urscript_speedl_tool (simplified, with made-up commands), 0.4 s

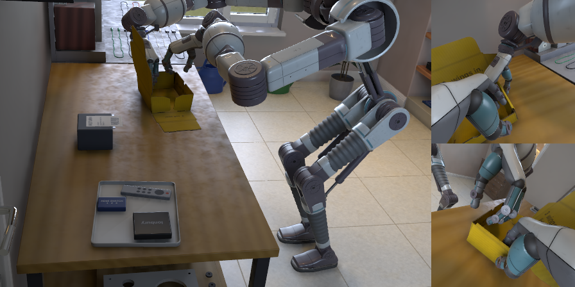R -191 831 2013, 3 100 -5, 46 -6 -88, 11, tips 26 43 152, 29 75 154, 6 73 152. L -78 772 2026, -7 97 25, 97 1 23, 42, tips 21 -27 153, 30 -89 155, 6 -89 155. Base. Camera 1633, 4 48 88, 100 -9 0

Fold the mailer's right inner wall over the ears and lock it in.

right: speedl(in_tool([0.000, 0.000, 0.000, 0.00, 0.00, 0.00]), a=5)
right: rq_move(254)
right: set_thumb([0.000, 0.000, 0.000])
right: set_index([0.000, 0.000, 0.000])
right: set_middle([0.000, 0.000, 0.000])
left: speedl(in_tool([0.010, 0.012, 0.044, 0.04, 0.00, -0.18]), a=5)
left: rq_move(166)
left: set_thumb([0.000, 0.000, 0.000])
left: set_index([0.000, 0.000, 0.000])
left: set_middle([0.000, 0.000, 0.000])
set_base([0.000, 0.000, 0.000])
